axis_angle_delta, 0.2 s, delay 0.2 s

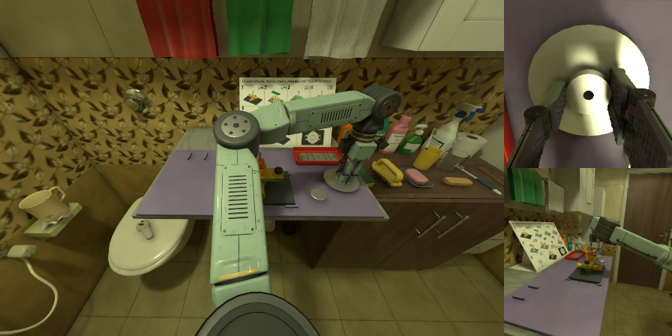R 689 -276 46, 0 0 -100, -100 -6 0, 38. Base. Camera 241 6 439, 76 6 -65, 7 -100 0

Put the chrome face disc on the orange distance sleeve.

position: -0.2 0.9 9.2; gripper: 2.3
base: 0.0 0.0 0.0
